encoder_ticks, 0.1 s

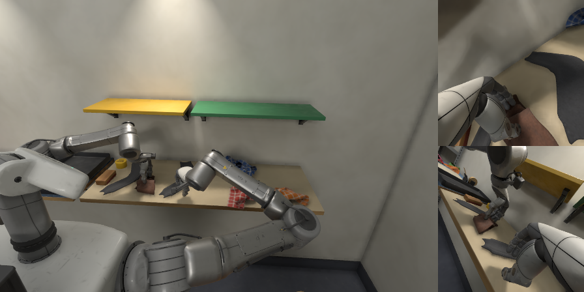R joints 46 72 -22 132 -115 65 -142, 523 -174 63, 30 16 -94, 82 46 34, 31, tips 15 27 134, 24 74 135, 6 75 135, -11 75 131. L joints 89 40 -62 97 -118 94 -102, 622 13 46, -2 -1 -100, -99 -11 2, 39, tips 14 -23 134, 25 -79 135, 7 -79 135, -11 -79 131. Torso joints 494. Base. Camera -238 -360 622, 91 4 -42, 5 -100 2
2573,2871,1796,3547,734,2788,434,31,15,27,134,24,74,135,6,75,135,-11,75,131,3063,2501,1338,3151,702,3117,886,39,14,-23,134,25,-79,135,7,-79,135,-11,-79,131,494,0,0,2048

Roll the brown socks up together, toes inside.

2573,2871,1796,3547,734,2788,434,31,14,27,134,24,74,135,6,75,135,-11,75,131,3080,2507,1338,3173,685,3125,902,51,13,-17,134,25,-84,135,7,-84,135,-11,-85,131,494,0,0,2048
